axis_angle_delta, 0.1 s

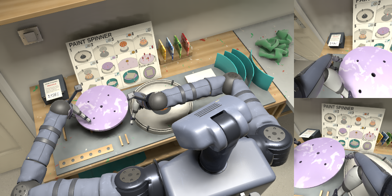R 491 140 119, 0 51 -86, 98 -17 -11, 96, tips 16 -24 118, 19 112 121, 4 131 119, -9 33 67, -20 34 62. L 538 356 128, 0 -43 -90, -85 -48 23, 96, tips 16 24 118, 24 -105 124, 4 -123 122, -10 -64 121, -19 -34 62. Base. Camera -208 246 1199, 56 -15 -82, -30 -95 -3

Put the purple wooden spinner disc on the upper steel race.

right position: -0.5 -4.1 0.2; rotation: 0.22 -0.06 0.97 2.0; thumb: 0.0 0.0 0.0; index: 0.8 -0.5 0.3; middle: 0.0 0.0 0.0; ring: 0.0 0.1 -0.1; little: 0.1 0.1 0.0
left position: -0.4 -5.4 0.0; rotation: -0.50 0.04 -0.86 1.4; thumb: 0.0 0.0 0.0; index: 0.1 -0.4 -0.1; middle: 0.0 0.0 0.0; ring: 0.1 0.7 -0.2; little: 0.0 0.0 0.0
base: 0.0 0.0 0.0
